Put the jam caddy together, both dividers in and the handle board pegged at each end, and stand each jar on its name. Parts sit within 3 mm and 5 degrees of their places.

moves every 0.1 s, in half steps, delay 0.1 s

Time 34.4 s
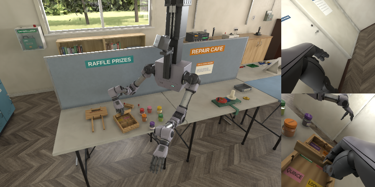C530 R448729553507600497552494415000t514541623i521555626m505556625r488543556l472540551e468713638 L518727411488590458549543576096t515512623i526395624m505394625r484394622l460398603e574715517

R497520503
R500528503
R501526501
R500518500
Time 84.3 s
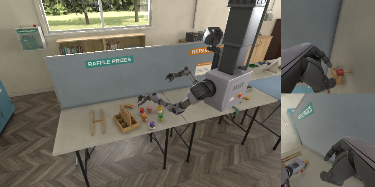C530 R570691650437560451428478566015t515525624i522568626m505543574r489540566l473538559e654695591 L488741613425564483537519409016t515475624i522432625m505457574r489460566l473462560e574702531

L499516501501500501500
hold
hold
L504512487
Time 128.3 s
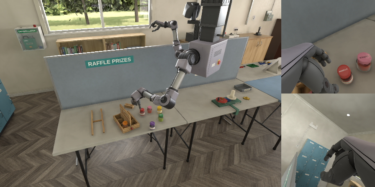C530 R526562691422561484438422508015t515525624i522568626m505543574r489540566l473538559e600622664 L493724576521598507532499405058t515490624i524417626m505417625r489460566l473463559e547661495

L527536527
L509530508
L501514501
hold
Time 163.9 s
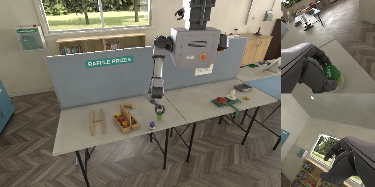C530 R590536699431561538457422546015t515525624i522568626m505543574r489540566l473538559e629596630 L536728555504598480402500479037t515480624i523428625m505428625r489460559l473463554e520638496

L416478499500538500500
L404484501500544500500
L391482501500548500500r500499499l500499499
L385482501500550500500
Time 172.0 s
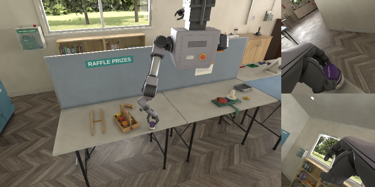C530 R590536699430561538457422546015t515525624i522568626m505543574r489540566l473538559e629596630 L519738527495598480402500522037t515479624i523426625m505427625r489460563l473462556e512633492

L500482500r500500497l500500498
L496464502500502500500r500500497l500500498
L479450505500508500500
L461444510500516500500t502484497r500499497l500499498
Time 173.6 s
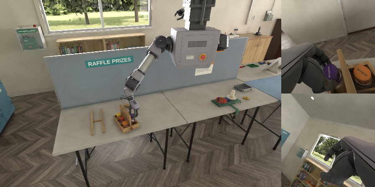C530 R590536699431561538457422546015t515525624i522568626m505543574r489540566l473538559e629596630 L475724537486598486431500572037t515479624i523427625m505428625r488457555l472459551e482626505

hold
hold
hold
hold
L500516500499500501500
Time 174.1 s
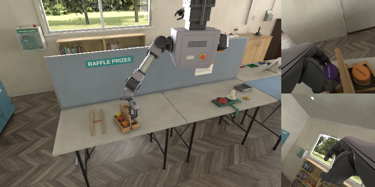C530 R590536699431561538457422546015t515525624i522568626m505543574r489540566l473538559e629596630 L475724537486598486431500572037t515479624i523427625m505428625r488457555l472459551e482626505

L501534501
L504542501
L500542500
L500534500
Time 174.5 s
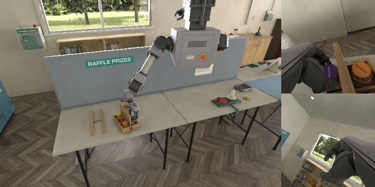C530 R590536699431561538457422546015t515525624i522568626m505543574r489540566l473538559e629596630 L475731537485598486431500572037t515479624i523427625m505428625r488457555l472459551e489634509

L501524501
hold
hold
L500500500
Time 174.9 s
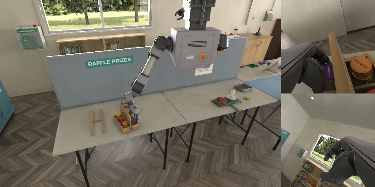C530 R590536698431561538457422546015t515525624i522568626m505543574r489540566l473538559e629596630 L475736537485598486431500572037t515479624i523427625m505428625r488457555l472459551e491636511

hold
L500502500t501487497i500506499m500506498
Lt500496500i500502500m500502500
Lt500501500i500499500m500499500
hold
Li500499500m500499500
Lt500501500i500499500m500499500
Lt500503500i500497500m500497500
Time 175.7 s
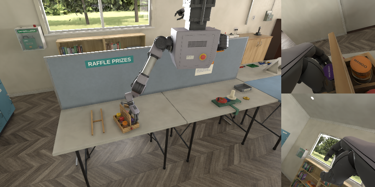C530 R590536699431561538457422546015t515525624i522568626m505543574r489540566l473538559e629596630 L475736537485598486431500572042t515482624i523424625m505426625r488457555l472459551e492636511

Lt500507500i501494500m500493500r500501503l500501502
Lt500508500i501492500m500491500r500502506l501502505
Li500495500r500503507l501502506
Lr500501506l500502505
Lt500501500r500500504l500501503
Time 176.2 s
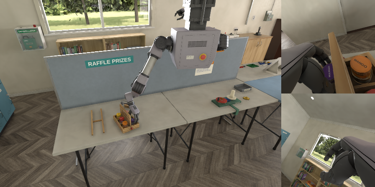C530 R590536699431561538457422546015t515525624i522568626m505543574r489540566l473538559e629596630 L475736537485598486431500572058t515490624i524417625m505417625r489460562l473462557e492636511

L500496500r500500503l500500502
L500486500r500500502
L500472500l500500501
L501460501
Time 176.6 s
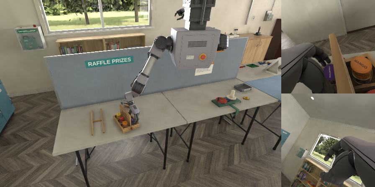C530 R590536699430561538457422546015t515525624i522568626m505543574r489540566l473538559e629596630 L475734537485598486431500572058t515490624i524417625m505417625r489460566l473462559e490634509

L503452503
L507440507
L510430507
L507428504
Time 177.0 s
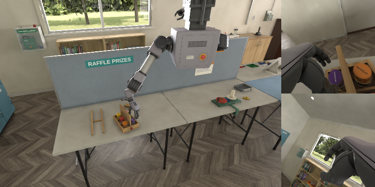C530 R590536699430561538457422546015t515525624i522568626m505543574r489540566l473538559e629596630 L476722539485598486431499572058t515490624i524417625m505417625r489460566l473462560e481624504

L503432500
L501446501
L500460500
L500482500
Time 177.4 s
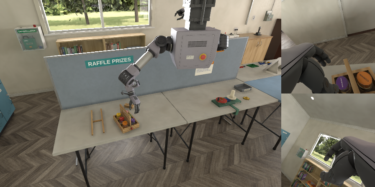C530 R590536699430561538457422546015t515525624i522568626m505543574r489540566l473538559e629596630 L477708539485598486431500572058t515490624i524417625m505417625r489460566l473462560e468609505

hold
hold
hold
hold
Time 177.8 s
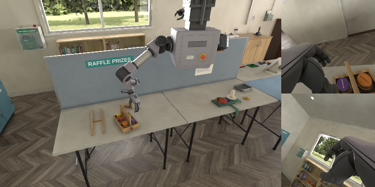C530 R590536699431561538457422546015t515525624i522568626m505543574r489540566l473538559e629596630 L477707539485598486431500572058t515490624i524417625m505417625r489460566l473462560e467608506

hold
hold
hold
hold
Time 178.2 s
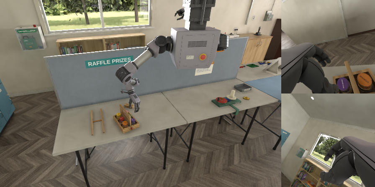C530 R590536699431561538457422546015t515525624i522568626m505543574r489540566l473538559e629596630 L477707539485598486431500572058t515490624i524417625m505417625r489460566l473462560e467608506

hold
hold
hold
hold
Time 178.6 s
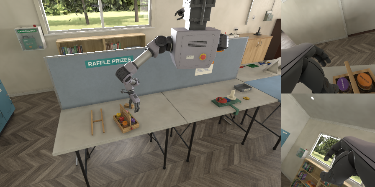C530 R590536699430561538457422546015t515525624i522568626m505543574r489540566l473538559e629596630 L477707539485598486431500572058t515490624i524417625m505417625r489460566l473462560e467608506

done
